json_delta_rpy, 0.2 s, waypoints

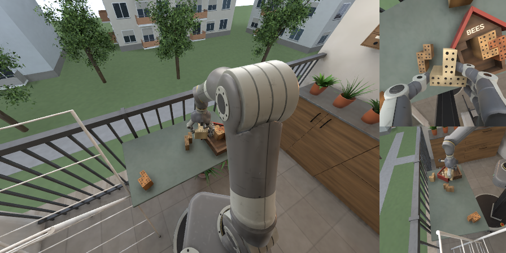R 523 186 177, 0 0 -100, 18 -98 0, 77, tips 0 -39 177, 30 34 181, 0 62 179, -30 66 178. Base. Camera 16 168 806, 64 10 -76, 16 -99 0

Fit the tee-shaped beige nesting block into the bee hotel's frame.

{"arm": {"position": {"x": 7.5, "y": -20.9, "z": -0.1}, "rotation": {"roll": 0.0, "pitch": 0.0, "yaw": -15.5}, "grip": 0.41, "thumb": {"thumb_x": 0.0, "thumb_y": 19.0, "thumb_z": -4.6}, "index": {"index_x": 0.0, "index_y": -11.2, "index_z": -2.0}, "middle": {"middle_x": 0.0, "middle_y": -15.8, "middle_z": -0.1}, "ring": {"ring_x": 0.0, "ring_y": -0.4, "ring_z": 0.0}}, "base": {"forward": -0.1, "left": 0.0, "turn_left": 0.0}}
